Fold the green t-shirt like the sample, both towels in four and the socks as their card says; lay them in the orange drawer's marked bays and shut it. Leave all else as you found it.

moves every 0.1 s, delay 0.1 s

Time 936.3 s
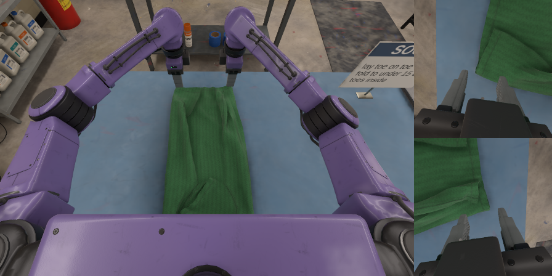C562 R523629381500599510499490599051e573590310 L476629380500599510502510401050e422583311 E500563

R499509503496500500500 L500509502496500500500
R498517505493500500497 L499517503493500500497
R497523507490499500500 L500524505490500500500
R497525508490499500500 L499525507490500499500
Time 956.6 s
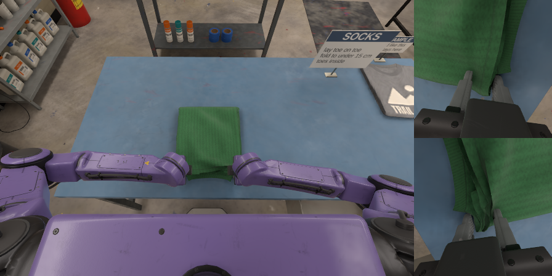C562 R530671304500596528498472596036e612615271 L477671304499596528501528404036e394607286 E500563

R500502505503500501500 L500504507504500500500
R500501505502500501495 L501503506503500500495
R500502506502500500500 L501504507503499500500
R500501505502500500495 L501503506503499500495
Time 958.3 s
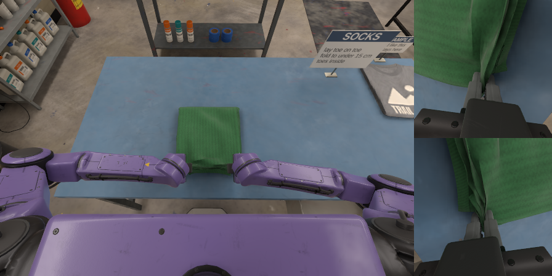C562 R529671308499594534498466594010e612615271 L477671308500594535502535407010e394606286 E500563

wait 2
R501496502499500500500 L500497501498500500500
R501489503 L500490502
R501484504498500500500e501497503 L500484503497500500500
R500480503498500500500e499497504 L500480503e498494503
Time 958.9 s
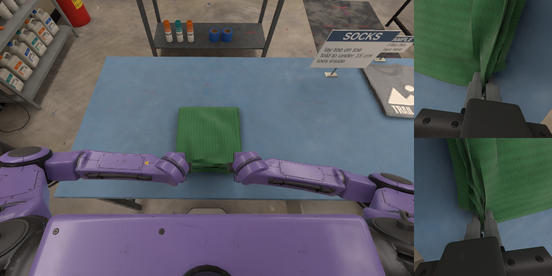C562 R530669307499594533499467594009e612614271 L477669308500594534502534406009e394606286 E500563

R500474503497500500500e499496507 L500474503497500500500e498492504
R499469504497500500500e498493511 L500469503496500500500e498489506
R500466505496500500500e498491514 L500465504496500500500
R500465505496500499500e497490516 L500465505496500500500
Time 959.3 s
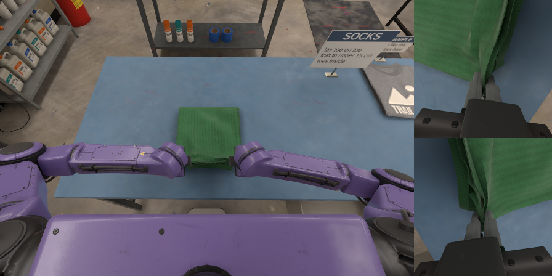C562 R530659309499595530499470595009e612613273 L477660309500595530502530405009e393603288 E500563

R500465505496500499500e497489517 L500465505496500500500
R500464505496500499500e496488518 L500465505496500500500
R500464505496500500500 L500464504495500500500
R500464505495500500500 L500464504495500500500
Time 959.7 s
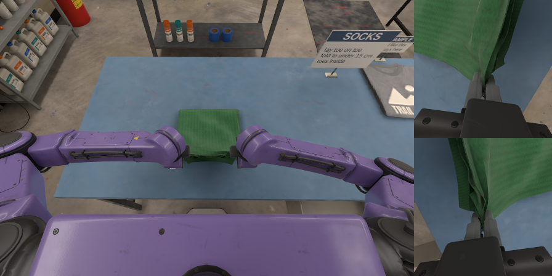C562 R530647310500597525498475597009e611609279 L477648311500597526502526403009e393597291 E500563

R500465505495500500500 L500464505495500500500
R500467505496500500500e497480519 L500467504496500500500e502479509
R500477503497500500500 L500477503e502487506
Le502494503
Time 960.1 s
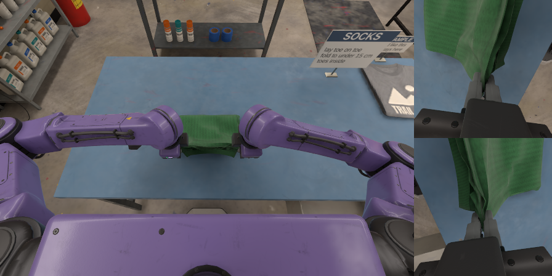C562 R530635312499598520498480598009e610602285 L477635312500598521502521402009e393589294 E500563

R500497500 L500497500
hold
hold
hold
R500489504 L500488504499500500500
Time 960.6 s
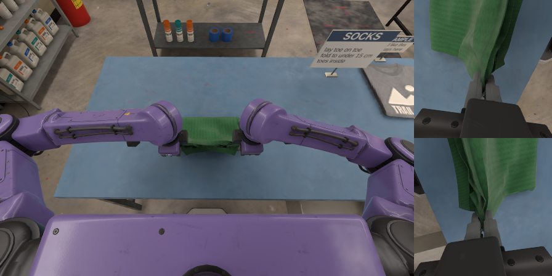C562 R530633312499598519498481598009e610600287 L477634313500598520502520402009e393587295 E500563

R500477507499500500500 L500476508e502487505
R500467511 L500467511498500500500e503481507
R500466512498500500500 L500466511e504480507
R499466512498500500500 L499466511498500500500e503479506
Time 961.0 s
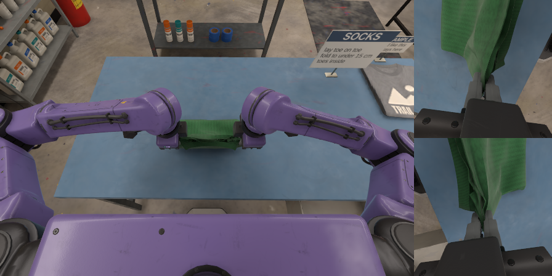C562 R530625315499598518498482598009e610596290 L477626315500598519502519402009e394583297 E500563

R499466512498500500500 L499466511498500500500e502478505
R499465511498500500500 L499466511e503479505
R500465511 L500466511498500500500
R500466511498500500500 L500466511
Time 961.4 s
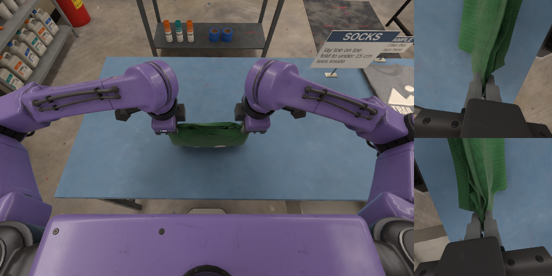C562 R529613319499599516498484599009e608587295 L477614319500599517501517401009e395576299 E500563

R500466511e494475509 L500466511498499500500
R500470509498500500500 L500469509
R500473507 L500473507499500500500
R500476506 L500476506499500500500
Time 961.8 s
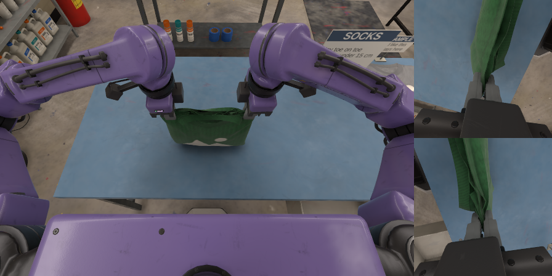C562 R529602323499599514498486599009e607577298 L477602323500599515502515401009e396567300 E500563

R500477505499500500500 L500477505499500500500e505487502
R500477506e498475502 L500477505499500500500e505488502
R500477506498500500500 L500477505498500500500
R500477505 L499477506
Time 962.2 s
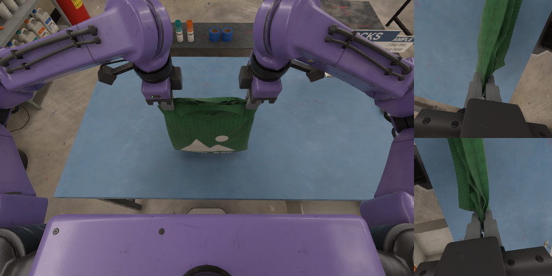C562 R529594325499599513498487599009e606570299 L477594325500599514502514401009e397563300 E500563

R500478504 L499478505
R500485503 L500484503
hold
R500498500
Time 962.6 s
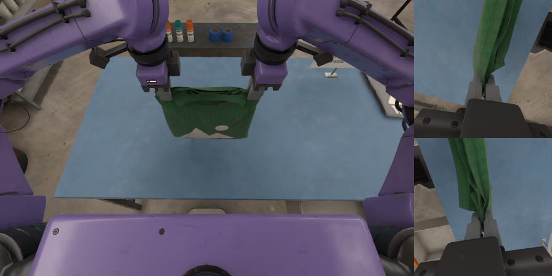C562 R529587326499599512498488599009e605563299 L477588326500599512502512401009e399558300 E500563

hold
hold
hold
hold
